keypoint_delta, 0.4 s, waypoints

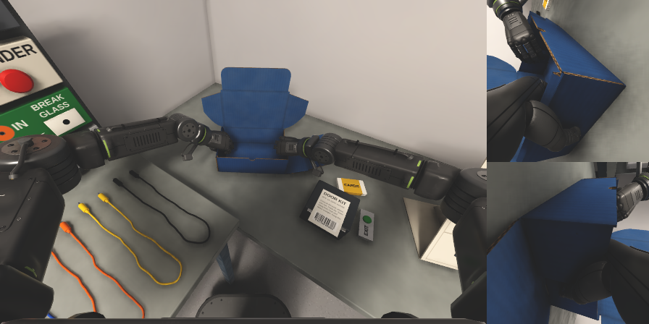R 147 511 489, 4 70 71, -100 0 6, 0, tips 8 34 104, 17 45 105, 4 45 106, -11 44 103, -25 44 93. L -81 509 481, -4 90 44, -100 -4 0, 15, tips 12 -27 103, 18 -54 104, 4 -56 104, -10 -54 102, -23 -55 92. Base. Head 0 50. Camera 543, 0 77 64, 100 0 0

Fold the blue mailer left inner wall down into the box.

R500501501500499499500499499t505519493i499492497m500494497r501496498l500497499 L500504502513501499483500499t503489497i499510498m500502500r500504500l500502500 B500500500
